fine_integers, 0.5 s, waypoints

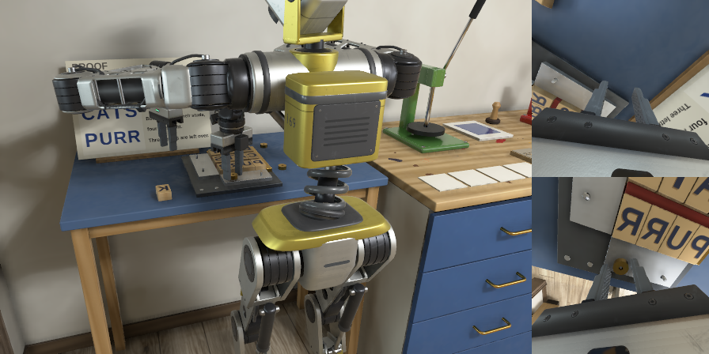R 229 131 41, 0 0 -100, 52 -85 0, 34. L 408 280 77, 0 0 -100, 91 42 0, 42. Base. Camera -779 378 490, 87 -29 -41, -32 -95 1
22888,13130,4132,30207,8560,-36,3440,40814,28041,7741,16951,26418,-36,4155,0,0,0

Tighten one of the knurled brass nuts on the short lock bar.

22892,13130,4120,20999,23323,-5,3440,40817,28040,7750,16950,26417,-35,4155,-13,-1,0
